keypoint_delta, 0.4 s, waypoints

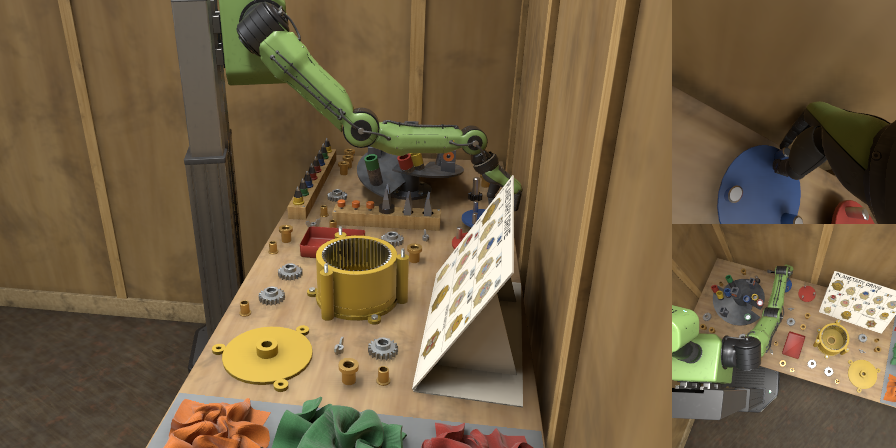R 425 738 1568, -8 100 1, 97 8 -24, 8, tips 15 30 124, 15 63 126, 6 43 74, -10 40 66. Base. Camera 782, -1 44 90, 100 2 0

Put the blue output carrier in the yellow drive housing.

R500500500507500498493499501t500504500i501496499m500500500r500500500
